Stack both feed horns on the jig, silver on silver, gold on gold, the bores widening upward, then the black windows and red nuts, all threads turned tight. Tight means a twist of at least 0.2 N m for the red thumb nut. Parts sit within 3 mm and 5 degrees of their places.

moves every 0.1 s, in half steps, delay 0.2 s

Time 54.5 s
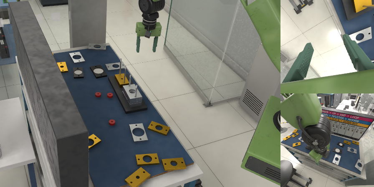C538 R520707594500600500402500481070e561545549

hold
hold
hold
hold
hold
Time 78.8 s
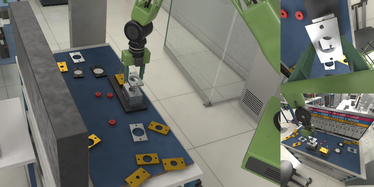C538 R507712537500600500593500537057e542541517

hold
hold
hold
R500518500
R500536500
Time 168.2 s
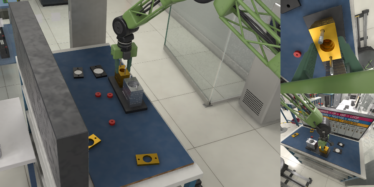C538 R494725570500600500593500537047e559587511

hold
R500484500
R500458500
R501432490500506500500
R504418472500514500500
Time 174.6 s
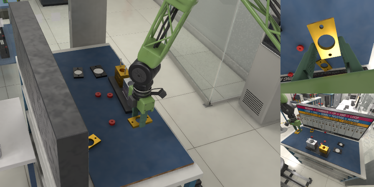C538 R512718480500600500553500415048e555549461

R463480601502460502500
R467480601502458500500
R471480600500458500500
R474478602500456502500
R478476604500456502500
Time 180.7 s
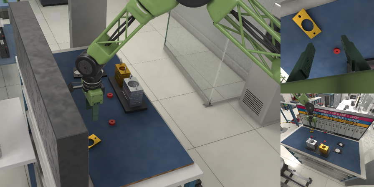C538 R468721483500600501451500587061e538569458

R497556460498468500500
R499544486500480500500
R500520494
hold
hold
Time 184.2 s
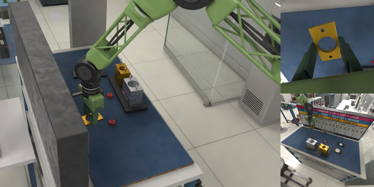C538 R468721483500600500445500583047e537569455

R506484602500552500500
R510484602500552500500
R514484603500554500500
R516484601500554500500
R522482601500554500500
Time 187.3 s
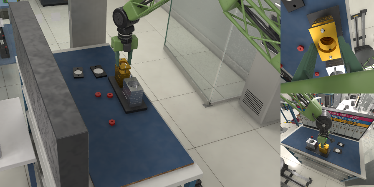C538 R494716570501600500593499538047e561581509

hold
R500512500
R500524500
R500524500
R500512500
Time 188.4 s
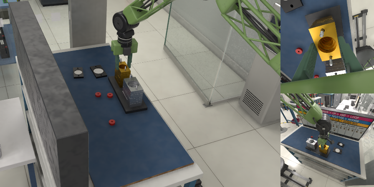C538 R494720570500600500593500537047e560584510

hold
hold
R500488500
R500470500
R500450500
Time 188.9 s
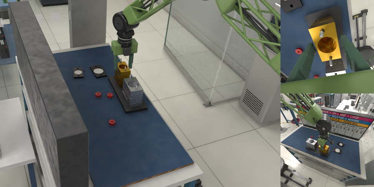C538 R494720570500600500593500537060e560584510

R500438500
R500448498
R500476500
R500496500
hold
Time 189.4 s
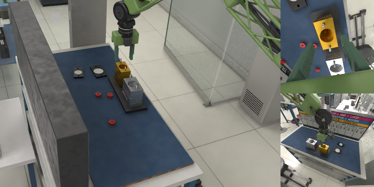C538 R494707569500600500593500538060e563576507

hold
B504498500
B513492500
B526484500
B538478499
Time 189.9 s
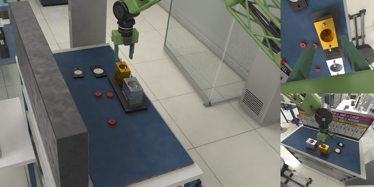C538 R494707570500600500593500537060e563576507

B545473499
B546471499
B544473499
B537478500
B526484500
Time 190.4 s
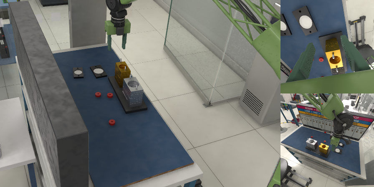C538 R483708595500600500593500537060e553576529

B513492500
hold
hold
hold
hold
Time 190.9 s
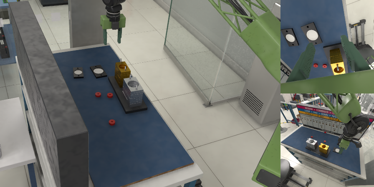C538 R478708604501600500593500537060e547576542

hold
hold
R479506492
R456514481500500500503
R436526471500500500503
R423530466500502500500
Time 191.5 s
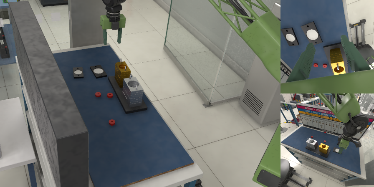C538 R477708604500600500593500537060e546577541

R415534460500504500500
R413532460500508500500
R415532462500512502500
R419536464502514502500
R429548467502514502500
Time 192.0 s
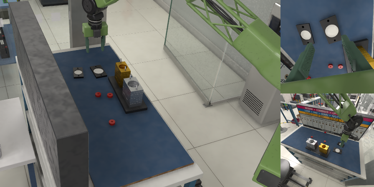C538 R458715595501600500594499535063e533590535

R442558474500512502500
R465558487500508500500
R486548495500504500500
R496526496
hold
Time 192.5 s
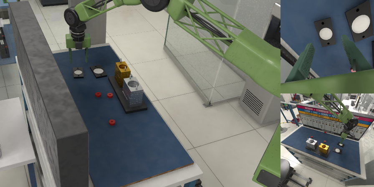C538 R439729587501600500597499523063e522608531

hold
hold
hold
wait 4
R502524500
R500544500
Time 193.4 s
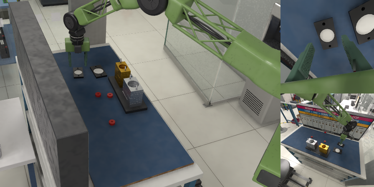C538 R438732586500600500597500522063e521610531

R500550500
R500536500
R500528500
R500522500
R500512500
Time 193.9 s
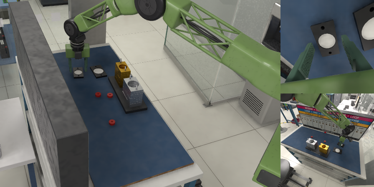C538 R438741586500600500597500523063e520616532

hold
hold
R500500500500500500460
R500500500500500500460
R500500500500500500460
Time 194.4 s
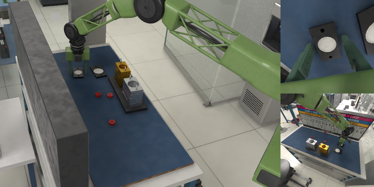C538 R438744586500600500597500523063e519618532

R500500500500500500460
R500500500500500500490
R500500500500500500490
R500500500500500500490
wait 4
R500472500
R502444500
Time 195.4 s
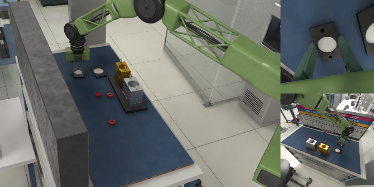C538 R438744586500600500597500523047e519619533

R508414497
R518406499500498500500
R540408499500494500500
R564422495500492500500
R581442488500492500500
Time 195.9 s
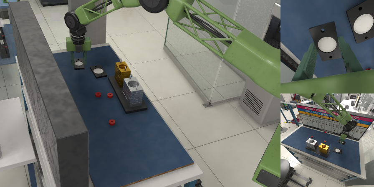C538 R440728586500600501597500523047e523605531

R591456481498492498500
R596466475498492498500
R596472469500492498500
R598474465500494500500
R595476463500496500500
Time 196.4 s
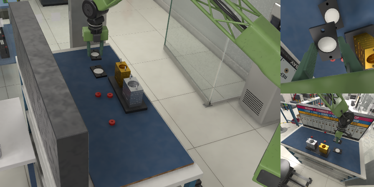C538 R462713582500600500595500531047e536578529

R595478463498496498500
R590484463498494498500
R570500471
R545516483500496498500
R521518492
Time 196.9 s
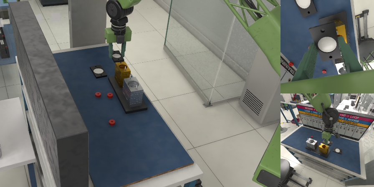C538 R488707572499600500593501536047e549557525

hold
hold
hold
hold
hold
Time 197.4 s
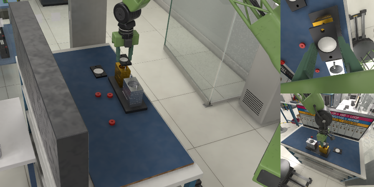C538 R494709570500600500593500537047e551555525

R498504500
R498512500
R500516500
R500518500
R500522500
R500526500
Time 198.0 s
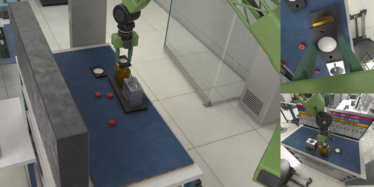C538 R494711570500600500593500537047e550557525

R500516500
hold
hold
hold
R500508500
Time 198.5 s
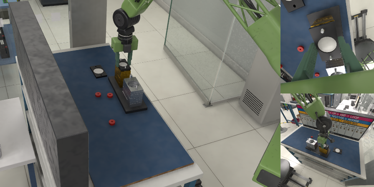C538 R494716570500600500593500537047e548560527

R500514500
hold
hold
hold
R500502500500500500513
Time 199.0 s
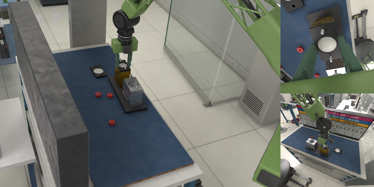C538 R494717570500600500593500537047e548561527

hold
hold
hold
R500486502
R496462504
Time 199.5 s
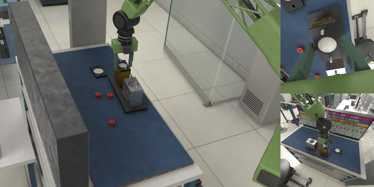C538 R494718570500600500593500537060e548561527

R477450518
R449462538500498500500
R426488554500496500512
R420512560500496500500
R420530560500496500500
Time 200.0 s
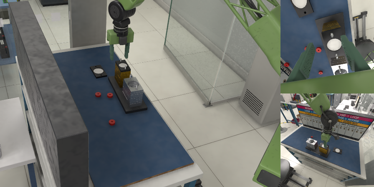C538 R488709574500600500593500538060e549559527

R420540560500496500500
R430554551500496502500
R447572538502494502500
R468578524
R485570511
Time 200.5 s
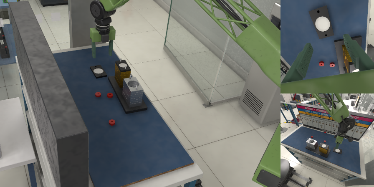C538 R466719591500600500591500542072e538581535

R496546502500498502500
hold
hold
R502500500
hold
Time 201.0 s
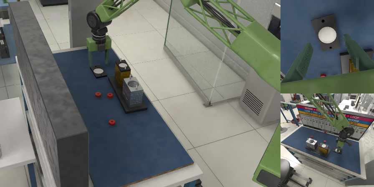C538 R463732593500600500590500544072e533594538

hold
R500522500
R500544500
R498550500
R498538500
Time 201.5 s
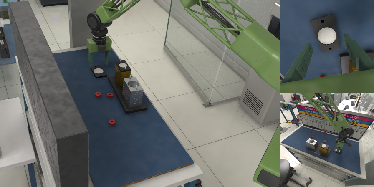C538 R463733593500600500590500544072e533595538

R500528500
R500522500
R500510500
hold
R500500500500500500460
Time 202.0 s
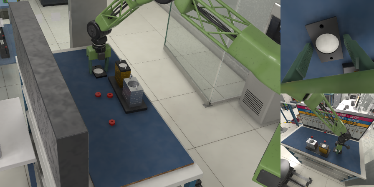C538 R463744593500600500590500544072e531602540

R500500500500500500460
R500500500500500500460
R500500500500500500460
R500500500500500500490
R500500500500500500490
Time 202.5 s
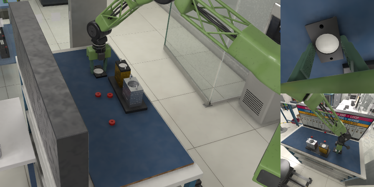C538 R463744593500600500590500544057e531603540

R500500500500500500490
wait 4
R500472500
R500440500
R502408498
R506400494
R514400475500502498500
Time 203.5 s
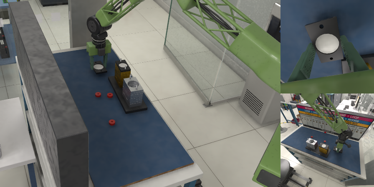C538 R463738593499600500590500544057e532598539

R528412452
R541438431500504500500
R552460416
R560474411498504500500
R566480413498504498500
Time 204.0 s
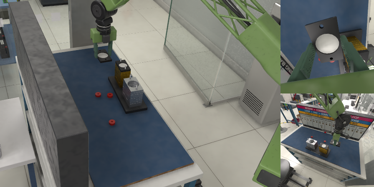C538 R470713581499600501591500542057e539575530

R570484417
R570486417500502498500
R572486416
R574486418500502500500
R574488420498502500500
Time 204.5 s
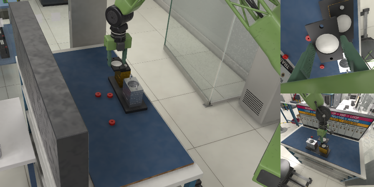C538 R486709560500600501592500540057e546555518

R571490425498502498500
R554506442500502498500
R535520461500502498500
R515518483
R504506496
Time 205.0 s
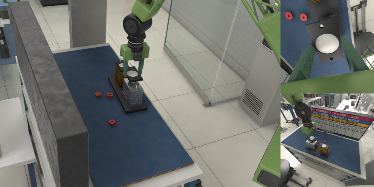C538 R506707538500600501593500538057e553542508

hold
hold
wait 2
R500506502
R500512502
R500516500
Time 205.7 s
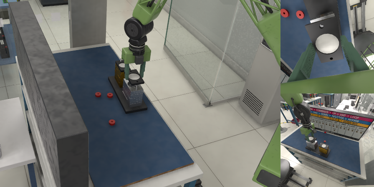C538 R507709537500600500593500537057e552543508

R500518500
R500522500
R500524500
R500516500
hold
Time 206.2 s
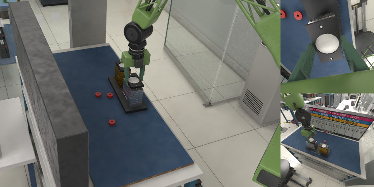C538 R507714537500600500593500537057e549546510

hold
hold
R500506500
R500512500
R500510500
hold
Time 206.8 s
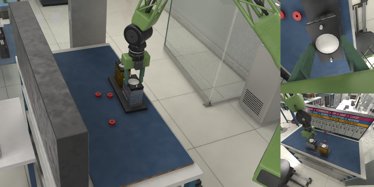C538 R507716537500600500593500537057e548548511

hold
hold
R500504500500500500513
hold
hold
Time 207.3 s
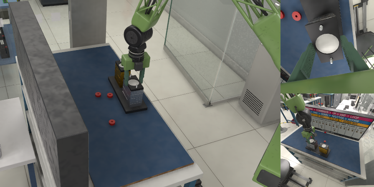C538 R507717537500600500593500537057e548548511

hold
R500484498
R496462498500496500500
R483454489500482500500
R462464475500462500500
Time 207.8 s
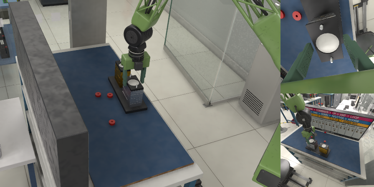C538 R507715537500600500593500538070e548548511

R445484464500448500470
R441508460500440500500
R445524458500438500500
R452528451500438500500
R462526447500440500500
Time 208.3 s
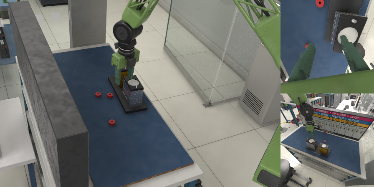C538 R496710530500600500573500569058e546545503

R474528442500440500500
R483530435500440500500
R495530428500438500500
R501538430500440500500
R503554436500444500500
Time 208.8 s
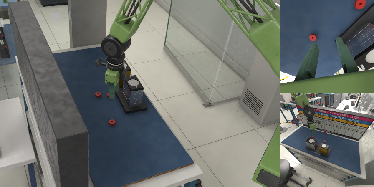C538 R487718513500600500517500599040e536551494

R502560452498454500500
R502554472498470500500
R501538490500484500500
R500516498
hold
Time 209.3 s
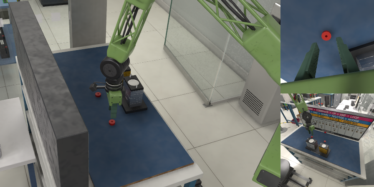C538 R487732500500600500475500597040e526560487

hold
R500524498
R500546498
R500548498
R502536500
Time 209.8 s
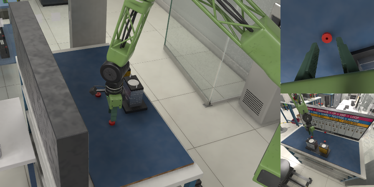C538 R487737500500600500474500597040e524563487

R502528500
R498522500
R500512500
R500502500
hold
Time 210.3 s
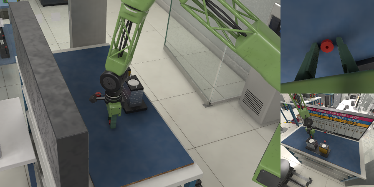C538 R487745500500600500474500597040e519571489

R500500500500500500460
hold
R500500500
hold
hold
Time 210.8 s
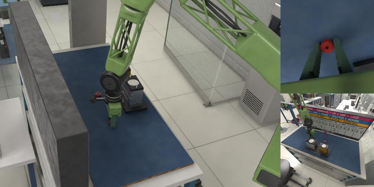C538 R487745500500600500474500597028e519571489

hold
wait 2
R500474500
R500446500
R502422506500494500500
R501412514500484500500
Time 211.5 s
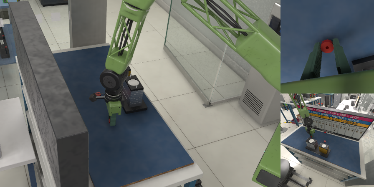C538 R487741500500600500474500597026e520569488

R500412532500468500500
R502422548500452500500
R502442558500444498500
R506456558500440500500
R516464555500438500500
